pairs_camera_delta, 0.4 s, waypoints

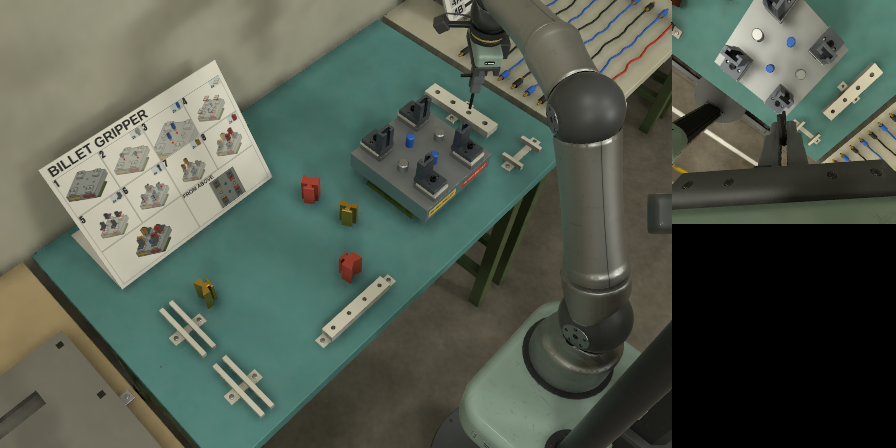R 276 -277 1351, -1 57 82, -2 -82 57, 6. Base. Camera 1251, 0 -57 -82

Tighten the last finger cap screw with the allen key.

position x=+16 y=+35 z=+22 rotation rx=+0.1 ry=-25.5 rz=-37.1 grip=-5 | base forward=+0 left=+0 turn_left=+0.0
